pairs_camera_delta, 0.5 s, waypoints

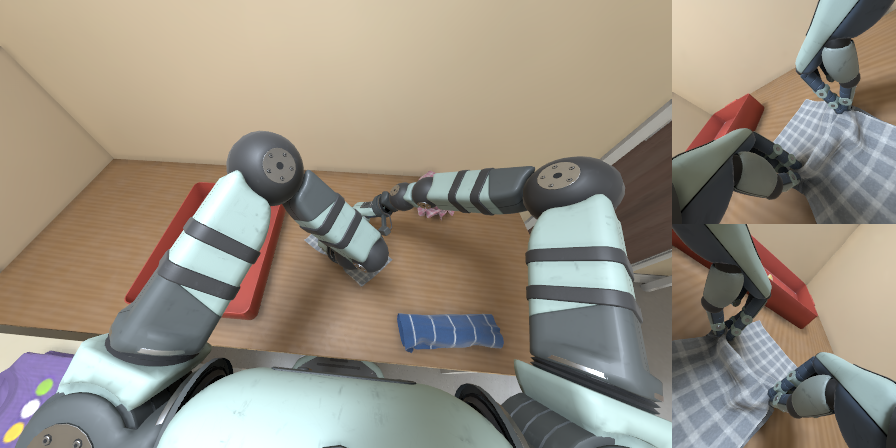R 69 12 710, -6 65 76, -84 -44 31, 0, tips 11 35 105, 19 39 105, 5 43 104, -8 36 47. L -2 80 665, 10 50 86, 63 63 -44, 0, tips 13 -32 104, 23 -41 105, 4 -43 103, -8 -36 47. Base. Head 5 55. Camera 638, 0 -57 -82

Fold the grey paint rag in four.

R: position x=+0 y=-31 z=-46 rotation rx=+0.1 ry=-0.4 rz=+0.5 thumb thumb_x=+4 thumb_y=+21 thumb_z=-9 index index_x=-3 index_y=-10 index_z=-4 middle middle_x=-1 middle_y=-8 middle_z=-4 | L: position x=+0 y=-31 z=-47 rotation rx=+0.0 ry=-0.3 rz=+0.3 thumb thumb_x=+2 thumb_y=-20 thumb_z=-9 index index_x=-6 index_y=+10 index_z=-5 middle middle_x=+0 middle_y=+6 middle_z=-3 ring ring_x=+0 ring_y=+1 ring_z=+1 | base forward=+0 left=+0 turn_left=+0.0
